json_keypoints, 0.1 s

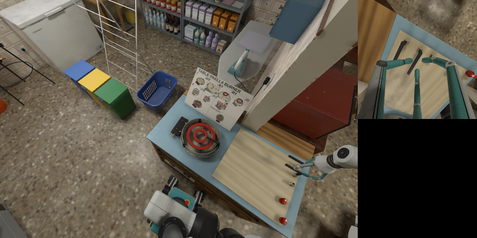R 546 -528 937, 0 -3 -100, -99 16 0, 31, tips 0 -21 199, 19 10 199, -19 11 200. Base. Camera 103 19 1803, 42 23 -88, 47 -88 -1
{"arm": {"points": [546.4, -524.4, 1057.2, 571.1, -531.9, 937.3, 521.1, -524.0, 937.2], "thumb": [0.0, -21.4, 199.4], "index": [19.0, 10.4, 199.4], "middle": [-19.4, 10.5, 199.7]}, "base": [0.0, 0.0, 0.000]}

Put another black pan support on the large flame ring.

{"arm": {"points": [546.6, -523.9, 1054.1, 571.1, -531.3, 934.2, 521.4, -523.4, 934.1], "thumb": [0.0, -21.4, 199.3], "index": [18.8, 10.4, 199.4], "middle": [-19.2, 10.5, 199.7]}, "base": [0.0, -0.1, 0.000]}
